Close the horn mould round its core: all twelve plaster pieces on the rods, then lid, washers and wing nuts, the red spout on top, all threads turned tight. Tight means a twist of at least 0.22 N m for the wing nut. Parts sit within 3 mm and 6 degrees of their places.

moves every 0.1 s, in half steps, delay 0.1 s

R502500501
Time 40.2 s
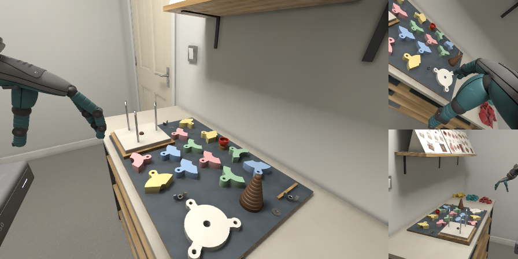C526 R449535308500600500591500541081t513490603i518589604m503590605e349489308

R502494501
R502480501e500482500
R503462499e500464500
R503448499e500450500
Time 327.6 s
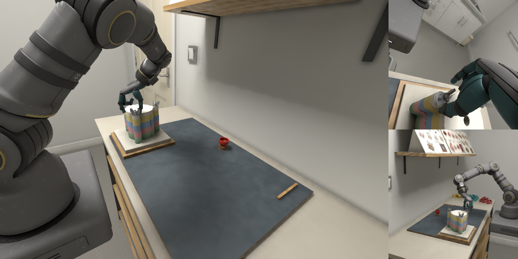C526 R443560400500600500400500497028t508511604i512567605m505537562e461492329

R489498479t505498500
R486498482t506500500
R483498487t507502500
R484498492t508505501
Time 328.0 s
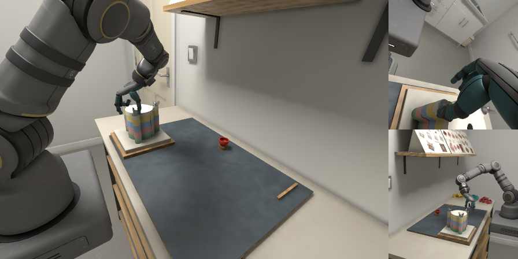C526 R441560397500600500400500495034t508505604i512567605m505537562e459490327

R483498494t509507501
R482498497t509509501
R481498499t509512500
R482498502t509515500
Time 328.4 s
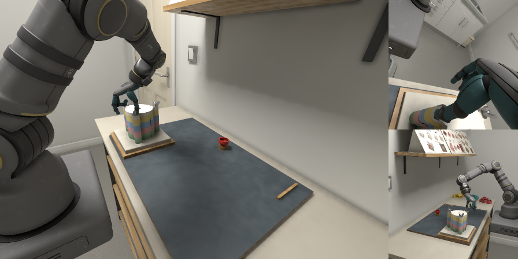C526 R439560397500600500400500495038t511501604i512567605m505537562e458489326

R485498501t507517500
R487498501t506519499
Rt505521499
Rt504523499
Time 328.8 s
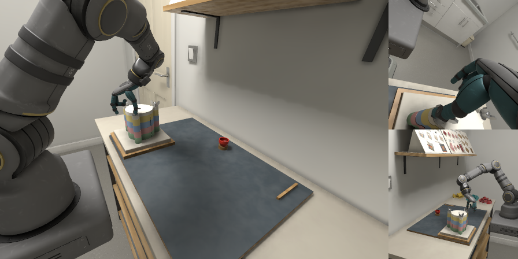C526 R438560397500600500400501496039t515501604i512567605m505537562e458489327

Rt503525498
Rt502526498
Rt502527497
Rt501528497
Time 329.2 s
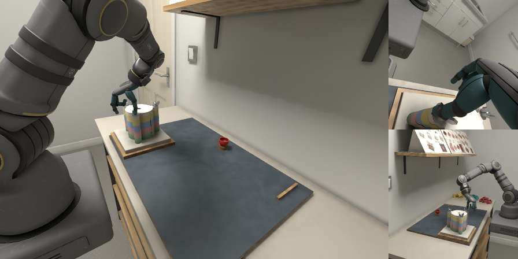C526 R438560397501600500400501496036t515504604i512567605m505537562e458489327

Rt501528496
Rt501528496
R493496495t501529495
R504492489
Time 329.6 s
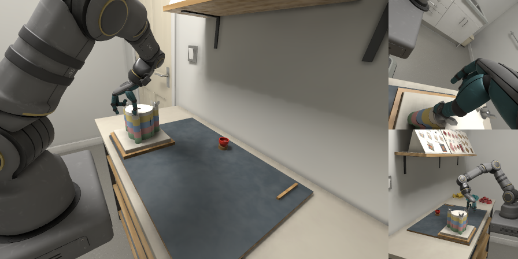C526 R438560397501600500400501496033t515507605i512567605m505537562e458489327

R507478488t500529495
R504460491
R497458497
R496472500t498511497
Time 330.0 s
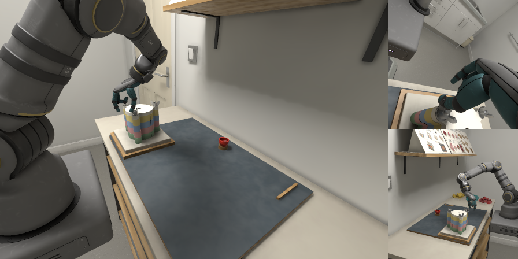C526 R440556395500600500400500496012t515528602i512567605m505537562e457488325

Rt498486503
Rt498479504
Rt499481503
hold
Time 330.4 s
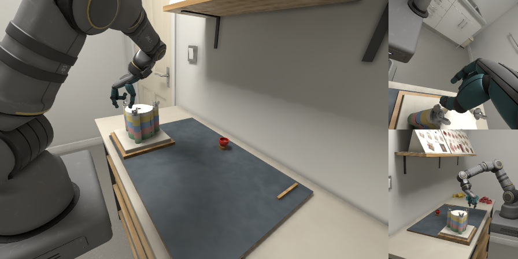C526 R439554396500600500400500496021t513519604i512567605m505537562e456487325

Rt500495500
Rt500499500i500499500
R502494501t500495500i500504500
R502484501t500493500i500506500
R513476501500506500500i500506500
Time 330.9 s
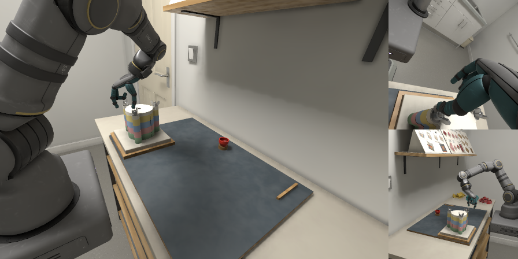C526 R439553396500600500400500496029t513511604i512568605m505537562e456487325

R529470502500514500500
R557472507500528500500
R584480510500542500500
R608496513500556500500
